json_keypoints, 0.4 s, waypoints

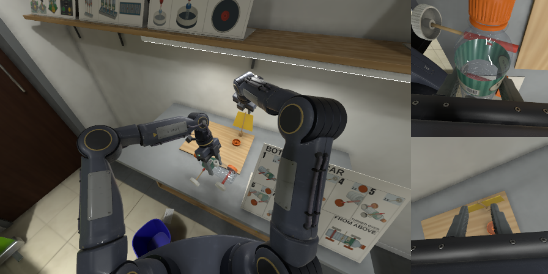R 665 -294 218, 43 -31 -85, -74 -66 -13, 36. L 415 -98 106, -37 -28 -89, 71 -70 -8, 57. Base. Camera 54 -11 677, 69 -9 -72, -12 -99 0
{"right": {"points": [613.8, -256.6, 319.6, 685.7, -275.7, 221.3, 643.9, -312.8, 214.1]}, "left": {"points": [459.7, -65.3, 212.7, 442.3, -125.3, 103.2, 387.4, -71.6, 109.7]}, "base": [0.0, 0.0, 0.000]}

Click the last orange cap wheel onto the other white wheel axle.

{"right": {"points": [610.3, -257.8, 325.6, 690.6, -278.6, 234.4, 657.4, -324.2, 233.0]}, "left": {"points": [470.3, -76.4, 161.8, 431.7, -119.1, 51.3, 386.6, -72.3, 69.6]}, "base": [0.1, 0.0, 0.000]}
